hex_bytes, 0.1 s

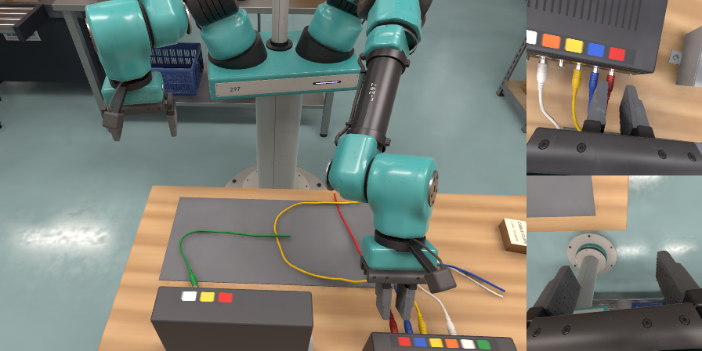R -223 447 560, 0 100 0, -99 0 -12, 94. L 195 544 254, -1 83 -55, -100 0 3, 19. Camera 1425, 0 72 70, 100 0 0

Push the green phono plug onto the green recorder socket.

7E682C8008008008000007D592578982881E7C494F
